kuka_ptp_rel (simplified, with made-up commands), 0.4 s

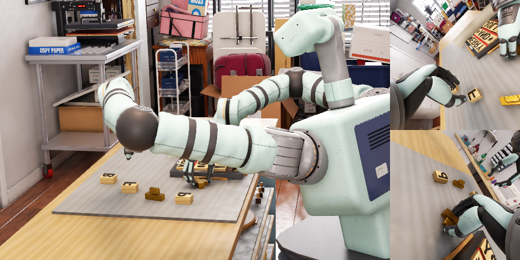R joints 107 39 -81 107 90 -59 51, 470 89 25, 0 0 -100, 44 90 0, 28, tips 13 17 105, 17 58 106, 3 59 105. L joints 106 84 -81 99 129 -63 6, 581 240 121, 0 0 -100, -68 73 0, 27, tips 12 -19 104, 17 -59 105, 3 -59 105. Torso joints 145. Base. Camera -658 1323 617, 66 -71 -26, -74 -67 -3

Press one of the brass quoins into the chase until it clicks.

R: GRIP(34.7)
R: SET_thumb({thumb_x 0.6, thumb_y -4.2, thumb_z 0.2})
R: SET_index({index_x 0.1, index_y 5.8, index_z 0.1})
R: SET_middle({middle_x -0.1, middle_y 5.6, middle_z 0.2})
L: GRIP(27.5)
